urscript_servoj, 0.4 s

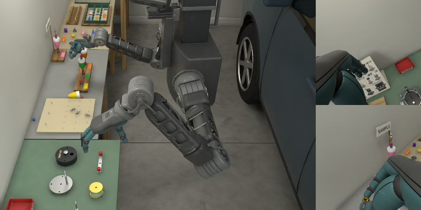R joints -3 31 17 118 11 -71 83, 543 -482 215, 63 24 -74, 35 -94 0, 2, tips 15 34 125, 16 59 126, 6 44 69, -10 41 62. L joints -13 86 63 104 90 -104 10, 382 529 551, 0 0 -100, -100 0 0, 96, tips 15 12 123, 21 -106 124, 4 -106 125, -13 -107 122. Torso joints 452. Base. Camera 375 1339 1389, -14 -75 -65, -99 15 4
servoj([-0.0548, 0.5398, 0.2982, 2.0596, 0.1949, -1.2413, 1.4435]) # right
rq_move(250) # right
set_thumb([0.015, 0.034, 0.125]) # right
set_index([0.016, 0.059, 0.126]) # right
set_middle([0.006, 0.044, 0.069]) # right
set_ring([-0.010, 0.041, 0.062]) # right
servoj([-0.2212, 1.4955, 1.1000, 1.8095, 1.5787, -1.8066, 0.1761]) # left
rq_move(0) # left
set_thumb([0.015, 0.012, 0.123]) # left
set_index([0.021, -0.106, 0.124]) # left
set_middle([0.004, -0.106, 0.125]) # left
set_ring([-0.013, -0.107, 0.122]) # left
set_torso([0.452])
set_base([0.000, 0.000, 0.0000])

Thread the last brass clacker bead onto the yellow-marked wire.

servoj([-0.2964, 0.5005, 0.4871, 2.2852, 0.3085, -1.2573, 1.3836]) # right
rq_move(255) # right
set_thumb([0.016, 0.039, 0.124]) # right
set_index([0.016, 0.054, 0.125]) # right
servoj([-0.2221, 1.4953, 1.0991, 1.8099, 1.5771, -1.8052, 0.1753]) # left
set_torso([0.453])
set_base([0.000, 0.000, 0.0001])
